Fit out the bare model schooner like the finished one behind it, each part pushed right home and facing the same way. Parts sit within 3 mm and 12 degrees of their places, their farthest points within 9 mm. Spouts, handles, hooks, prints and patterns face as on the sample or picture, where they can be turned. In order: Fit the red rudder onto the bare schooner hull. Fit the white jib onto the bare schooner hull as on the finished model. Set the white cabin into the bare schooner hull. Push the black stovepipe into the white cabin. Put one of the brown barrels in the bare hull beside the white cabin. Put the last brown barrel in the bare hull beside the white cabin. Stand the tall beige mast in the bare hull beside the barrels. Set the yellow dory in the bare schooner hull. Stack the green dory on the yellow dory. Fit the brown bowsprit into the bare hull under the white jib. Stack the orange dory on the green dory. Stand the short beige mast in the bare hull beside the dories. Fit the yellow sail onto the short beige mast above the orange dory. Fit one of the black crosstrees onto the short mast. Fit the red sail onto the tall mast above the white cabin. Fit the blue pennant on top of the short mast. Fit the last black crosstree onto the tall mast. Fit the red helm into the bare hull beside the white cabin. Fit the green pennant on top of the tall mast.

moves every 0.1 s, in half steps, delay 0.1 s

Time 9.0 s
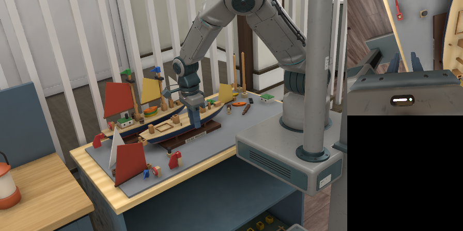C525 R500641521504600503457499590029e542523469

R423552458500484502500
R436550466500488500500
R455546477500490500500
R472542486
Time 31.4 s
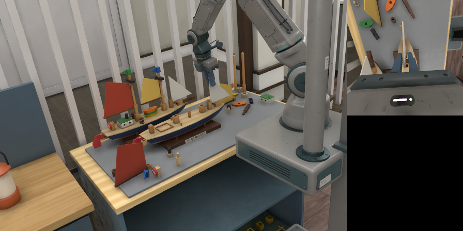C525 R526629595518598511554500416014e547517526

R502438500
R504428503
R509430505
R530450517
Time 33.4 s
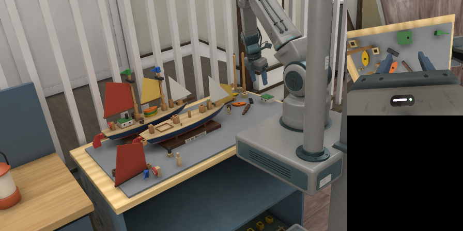C525 R587648628518598509550499413066e564527559

R545562523
R528554516
R517546511
R508532503
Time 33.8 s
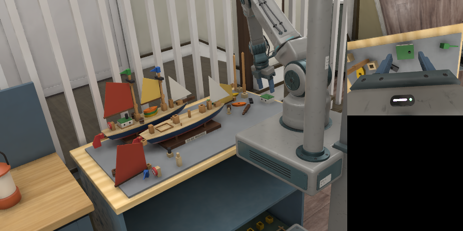C525 R595661632518598510549499413066e569536570

R502520500
R500508500
hold
hold
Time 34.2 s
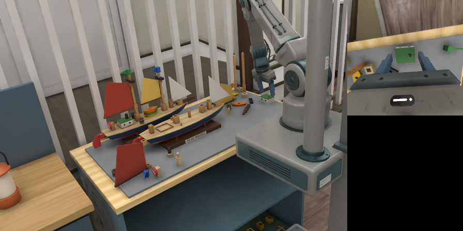C525 R596664633518598510550500413066e569539573

hold
R500504498
R500510498
R500518498
R498524500
R498526500
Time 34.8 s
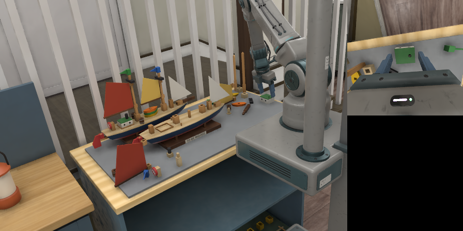C525 R596666632518598510550500413066e569540573

R500524500
R500518500
R500510500
R500504500
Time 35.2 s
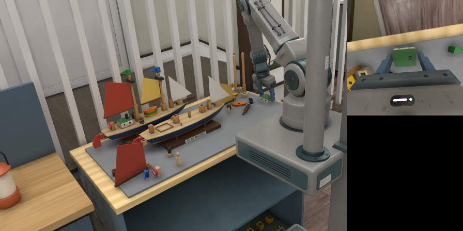C525 R596671632518598510549500413066e569543576

hold
R500500500
R500500500500500498460
R500500500500500498460
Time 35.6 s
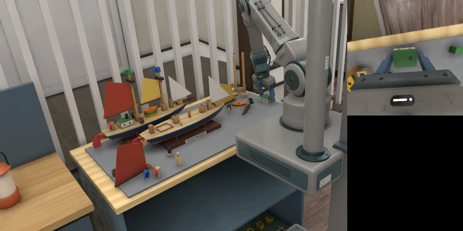C525 R596672632518598510550500413066e569543576

R500500500500500500460
R500500500500500500490
R500500500500500500490
R498500500500500500490
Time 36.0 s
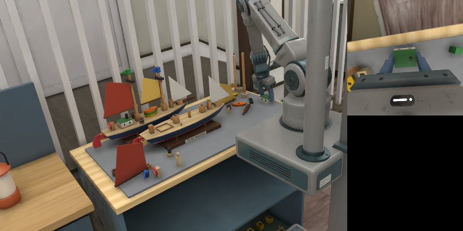C525 R596672632519598510549500413053e569544576

hold
R500500500
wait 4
R500490500
R499476496
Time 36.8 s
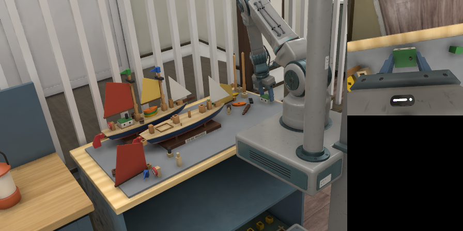C525 R596672632519598510549500413053e569544576

R491458482498496500500
R477448462498490500500
R460444441498486502500
R449446425498482502500
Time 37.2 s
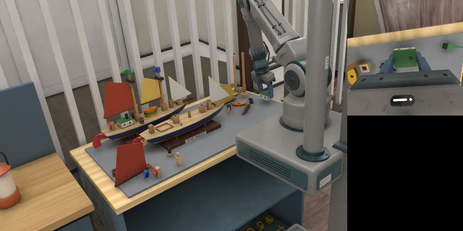C525 R594665629518598510552499415053e568537571

R440450418498480502500
R432454417496476501500
R428460418496474501500
R423464419496470501500
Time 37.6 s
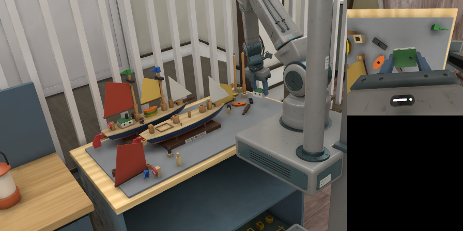C525 R582654613516598511563499423053e564525556

R421466423496466501500
R418466427495464503500
R419470433497462504500
R421474437497460504500
